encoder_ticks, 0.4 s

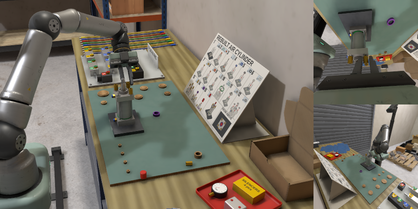R joints -57 40 -20 75 -20 96 -49, 471 280 1040, 0 -69 -72, 100 1 0, 20. Torso joints 487. Base. Camera 244 -1004 1667, 23 84 -49, 96 -26 -1
1394,2502,1819,2904,1815,3135,1495,20,487,0,0,2048

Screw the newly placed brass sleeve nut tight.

1443,2420,1849,2971,1895,3023,1474,20,487,0,0,2048
